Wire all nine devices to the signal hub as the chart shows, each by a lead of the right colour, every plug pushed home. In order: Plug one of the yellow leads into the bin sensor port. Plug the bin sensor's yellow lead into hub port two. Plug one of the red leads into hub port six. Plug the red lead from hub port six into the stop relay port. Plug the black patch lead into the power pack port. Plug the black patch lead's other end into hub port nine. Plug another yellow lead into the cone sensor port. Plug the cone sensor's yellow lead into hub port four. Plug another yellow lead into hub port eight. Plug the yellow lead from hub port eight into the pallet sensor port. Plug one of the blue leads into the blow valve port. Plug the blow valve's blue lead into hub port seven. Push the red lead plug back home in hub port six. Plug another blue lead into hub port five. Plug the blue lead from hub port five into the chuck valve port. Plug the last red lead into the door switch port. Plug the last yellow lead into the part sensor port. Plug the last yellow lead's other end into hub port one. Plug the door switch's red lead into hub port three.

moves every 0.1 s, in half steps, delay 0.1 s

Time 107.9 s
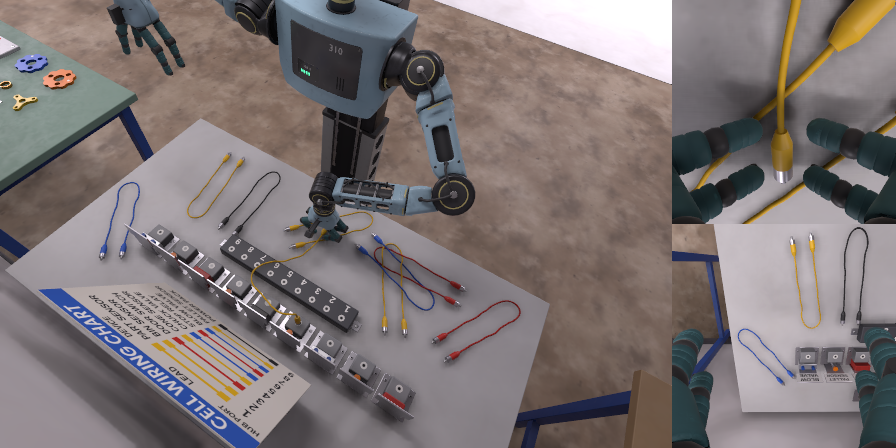C557 R404628444500600500585500447112t519434631i519566631m481566631r481434631e399599516 L507733393502600504413500549025t519521609i519479609m481479609r481521609e579659376

L510506517520500489500
L502506501514500493500
L494504484505500498500
L488504471491500505500
L484504465480500511500
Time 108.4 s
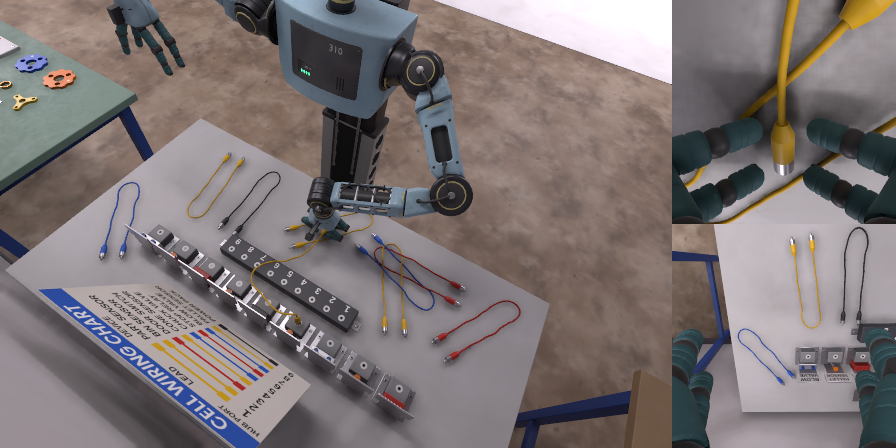C557 R404628444500600500585500447112t519434631i519566631m481566631r481434631e399599516 L508734394507599513413500549025t519521609i519479609m481479609r481521609e578660376

L485504468477500512500i500500501
L488502473479500513500
L494502484485500509500
L500502496t500495500i500505500m500505500r500495500
L503502503
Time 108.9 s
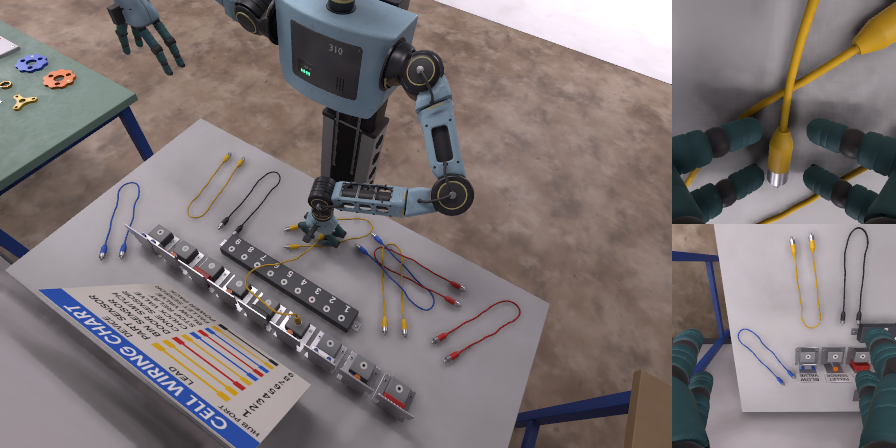C557 R404628444500600500585500447112t519434631i519566631m481566631r481434631e399599516 L505735389500600501413500549025t519521609i519479609m481479609r481521609e578660376

L503504503t500495500i500505500m500505500r500495500
Lt500495500i500505500m500505500r500495500
Lt500495500i500505500m500505500r500495500
L502504501t500495500i500505500m500505500r500495500
Lt500495500i500505500m500499500r500501500
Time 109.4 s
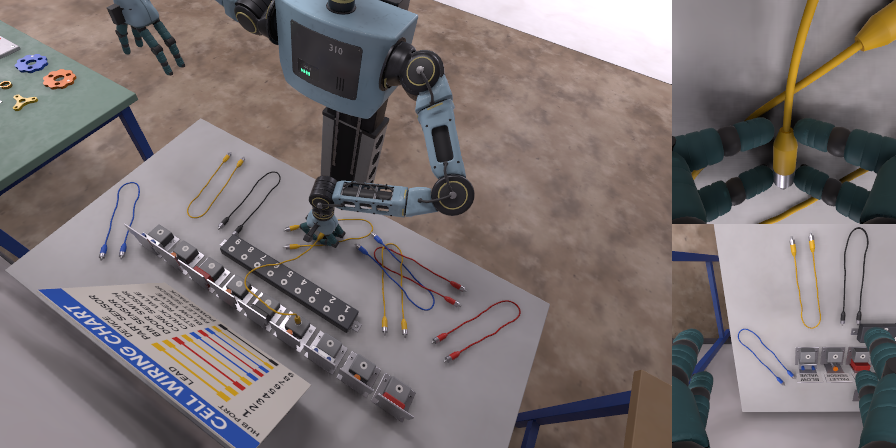C557 R404628444500600500585500447112t519434631i519566631m481566631r481434631e399599516 L505735389500600500413500549009t519513609i519487609m481486609r481514609e579660376

L502506501t500500501i500505500m500499500r500501500
Lt500498499i500503498m500504498r500496498
Lt500495495i500509493m500511493r500489493
Lt500491492i500514488m500516488r500484488
L502506501t500490492i500515487m500517487r500483487
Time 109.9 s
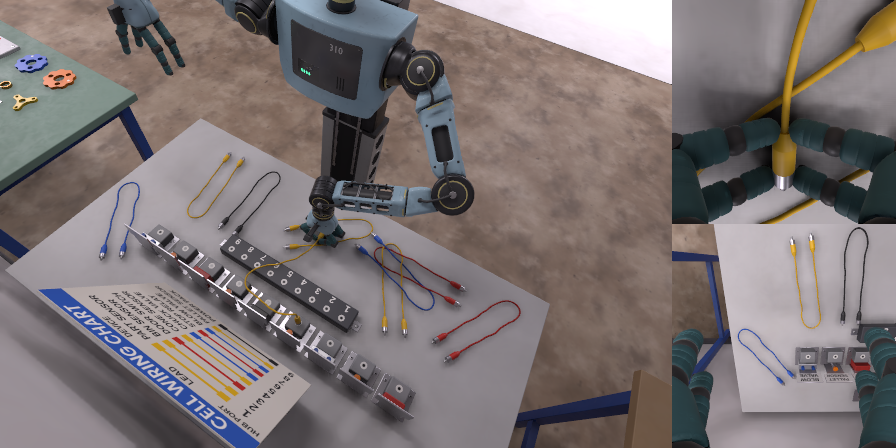C557 R404628444500600500585500447112t519434631i519566631m481566631r481434631e399599515 L505735389499600500413500549003t519510608i519490608m481487608r481513608e579660376

Li500514488m500516488r500484488
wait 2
L502498501
L503490499500502500500
L507480488500510500500e505482489
L512470472500518500500t500493496i500510493m500512492r500488492
L517474451500534500500t500494496i500509493m500511493r500489493
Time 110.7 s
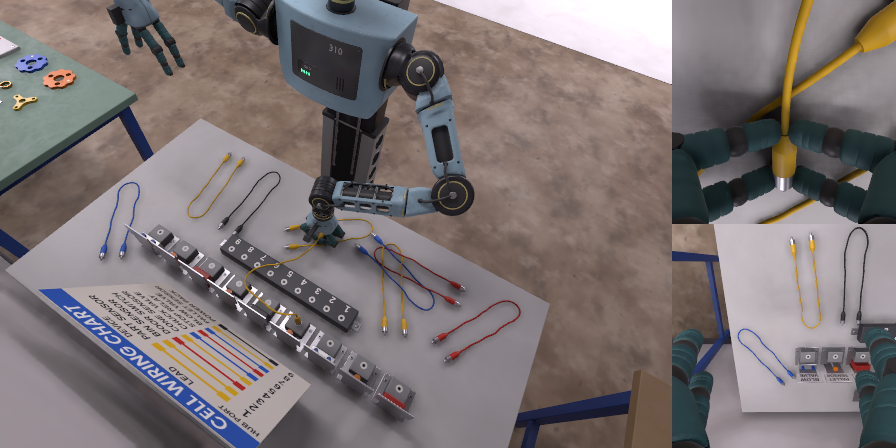C557 R404628444500600500585500447112t519434631i519566631m481566631r481434631e399599516 L505734388500600500414500551002t519510607i519491607m481488608r481512608e579660376

L522482433500548500500
L526494422500556500500t500493495i500510492m500512491r500488491
L528504423500556500500t500492494i500512491m500514490r500486490
L525512437500544500500t500491493i500513489m500515488r500485488
L518520453500530500500i500514489m500516488r500484488
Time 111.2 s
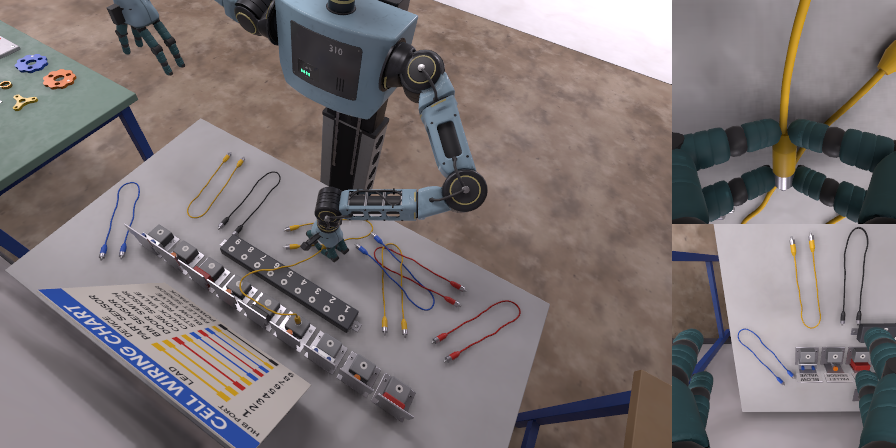C557 R404628444500600500585500447112t519434631i519566631m481566631r481434631e399599516 L509731376500600500433500574002t519510607i519491608m481488608r481512608e583653374

L512520472
L506518485
Lt500495496i500509493m500511492r500489492
Lt500502500i500499499m500502498r500498498
Lt500508502i500492502m500495501r500505501
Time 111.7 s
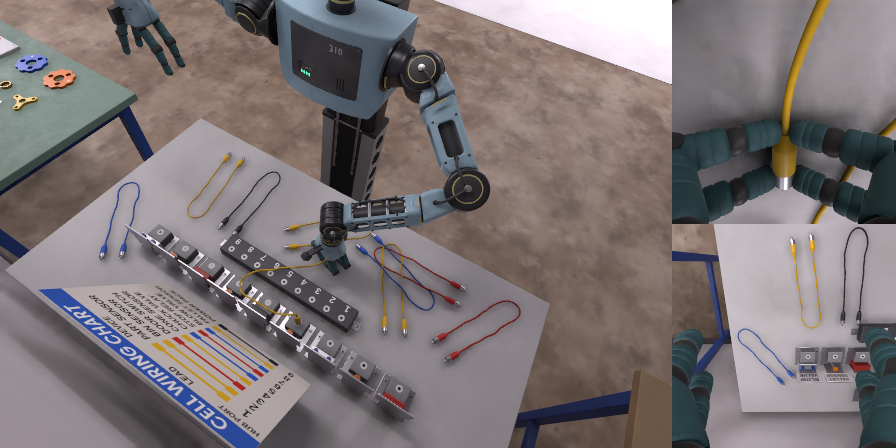C557 R404628444500600500585500447112t519434631i519566631m481566631r481434631e399599516 L512735369500600500443500582002t519510607i519491607m481488608r481512608e583653374

L501500503t500508502i500491502m500494501r500506501
Lt500507502i500491502
Lt500504501i500495501m500496501r500504501
Lt500503500i500496500m500499500r500501500
L502502501500502500500
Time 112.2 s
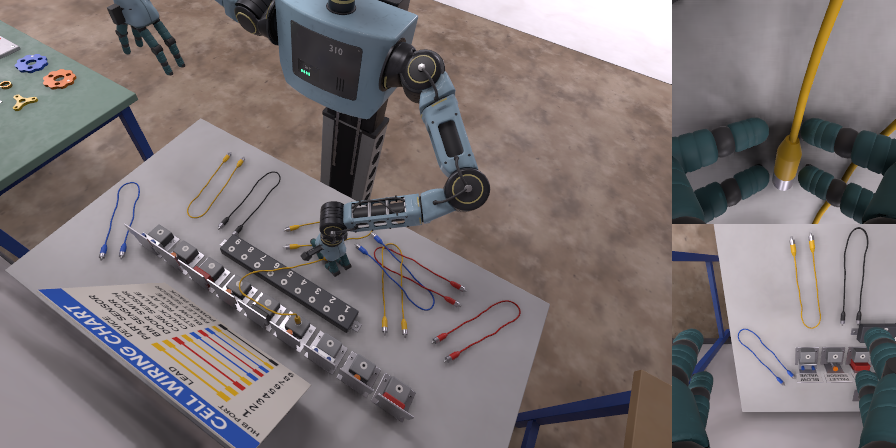C557 R405628444500600500585500447112t519434631i519566631m481566631r481434631e399599516 L511735369500600500443500582019t519518609i519482609m481482609r481518609e583653374

hold
L502500501i500499500
Lt500498500i500503499m500503499r500497499
L502498501t500496498i500506497m500506497r500494497
L496498498t500495497i500508496m500507496r500493496
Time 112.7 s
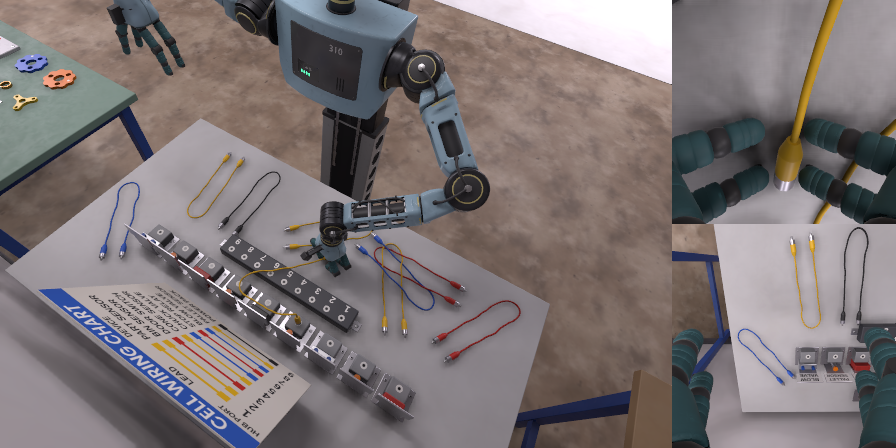C557 R404628444500600500585500447112t519434631i519566631m481566631r481434631e399599515 L511735369500600500444500583021t519519608i519482608m481483608r481517608e583653374

L490498493t500500501i500499501m500498501r500502501
L483498489
L479500487i500496503m500495503r500505503
L483500489
L490502493t500495500i500504501m500504500r500496500
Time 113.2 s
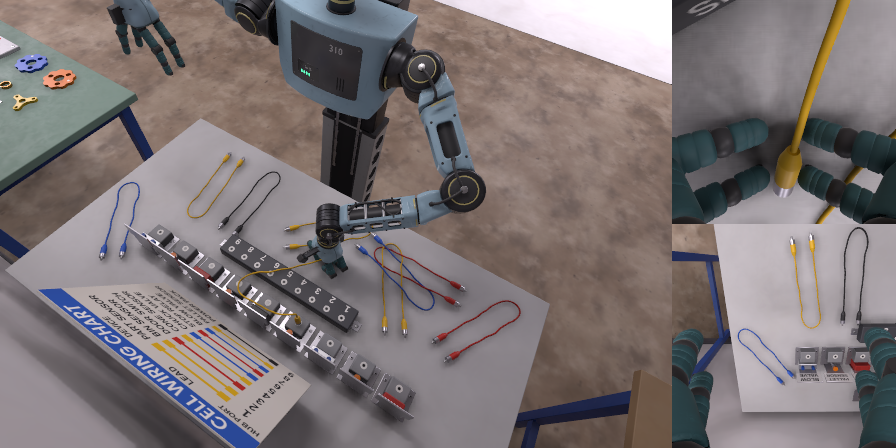C557 R404628444500600500585500447112t519434631i519566631m481566631r481434631e399599516 L509735368500600500444500583018t519517609i519483608m481482609r481518609e581653373

L495504496m500505500r500495500
L498506499t500495500i500505500r500495500
Lt500495500i500505500m500505500r500495500
L502506501t500495500i500504500m500499500r500501500
Lt500495500i500504500
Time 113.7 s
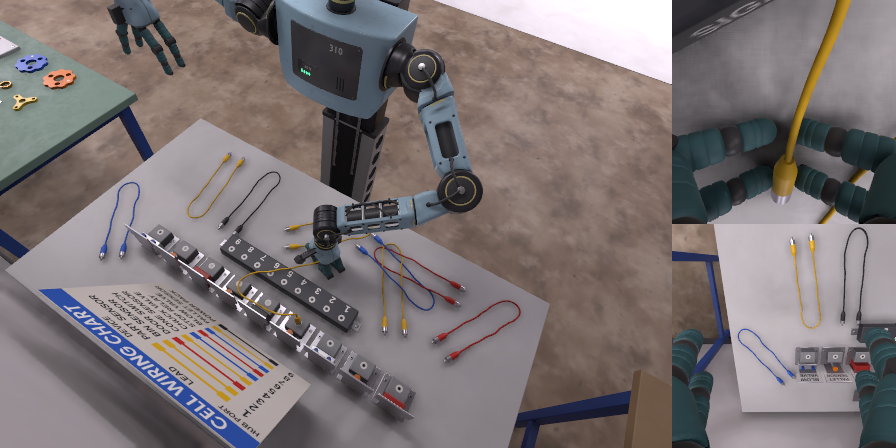C557 R405628444500600500585500447112t519434631i519566631m481566631r481434631e399599516 L508735367500600500444500583006t519511609i519488609m481486609r481514609e579654373

L502508501t500495500i500504500
Lt500496501i500504501
L504508502t500496501i500504501
Lt500496501i500504501
L504510502t500495501i500504501
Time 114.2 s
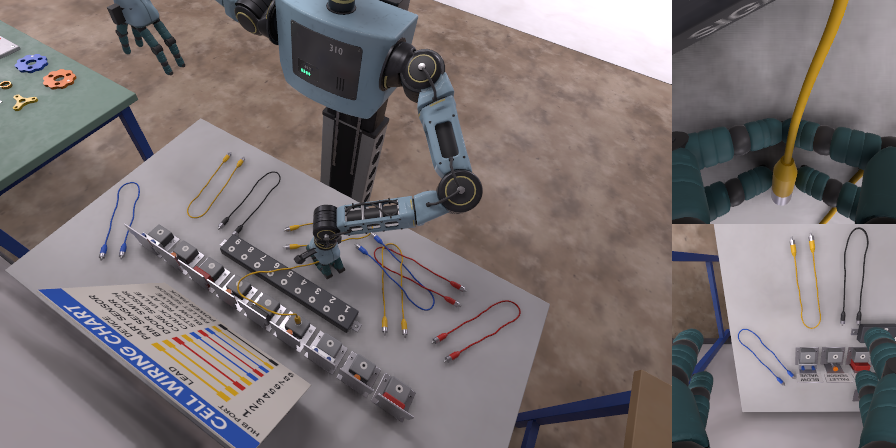C557 R404628444500600500585500447112t519434631i519566631m481566631r481434631e399599515 L507735367500600500444500583000t519504609i519492609m481485608r481515608e579654373

Lt500496500i500505500
Lt500498499i500503498m500503499r500497499
Lt500494495i500510493m500510494r500490494
Lt500491491i500515487m500515489r500485489
Lt500490491i500516486m500515488r500485488
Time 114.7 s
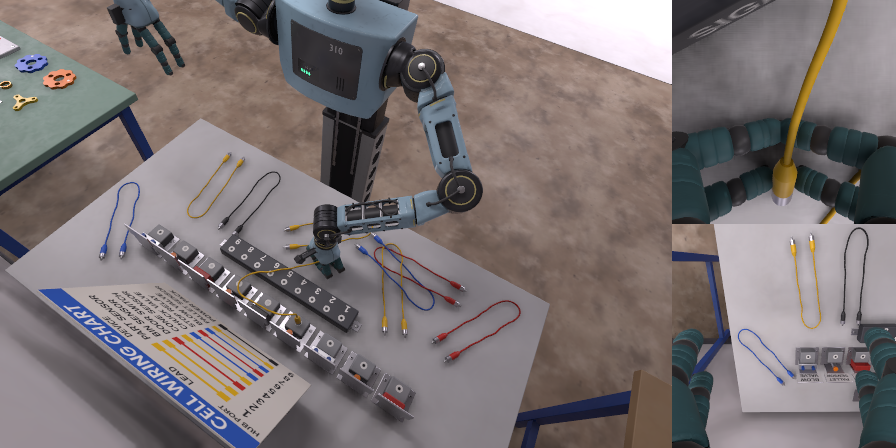C557 R404628444500600500585500447112t519434631i519566631m481566631r481434631e399599515 L507735367500600499444500583000t519503608i519493608m481487608r481513608e579654373

Li500516487r500486489
L504504502t500491493m500514490
L504498502i500515488
L505486509501498498500
L508472523500496500500e508486497
L511466552500492500500
